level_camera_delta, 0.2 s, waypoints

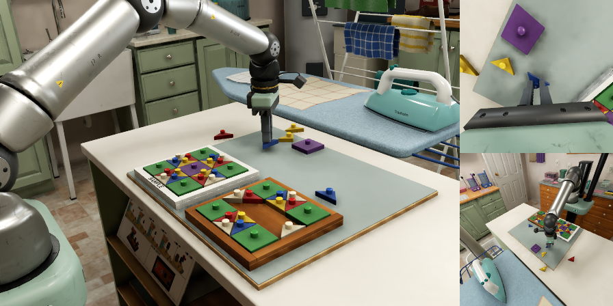R 66 424 1077, 0 100 0, -27 0 -96, 12. Base. Camera 473, -3 40 92, 100 7 0

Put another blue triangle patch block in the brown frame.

R501474465500483500488 B500500500
